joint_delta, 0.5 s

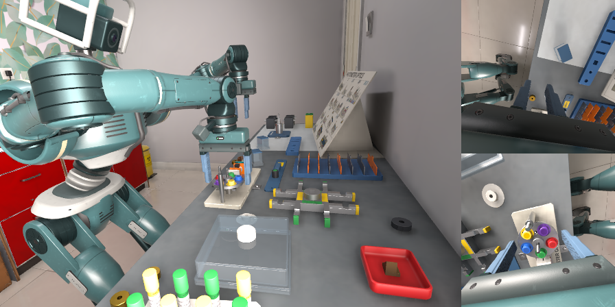R joints 102 25 -98 101 -80 85 -15, 430 -59 51, 0 1 -100, -100 0 0, 91. L joints 123 68 -104 116 -71 101 -42, 372 303 147, -1 0 -100, 100 0 -1, 30. Torso joints 250. Base. Camera 633 -615 290, -31 91 -29, 95 30 -8

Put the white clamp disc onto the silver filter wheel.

R531500527489535537493500 B500500500
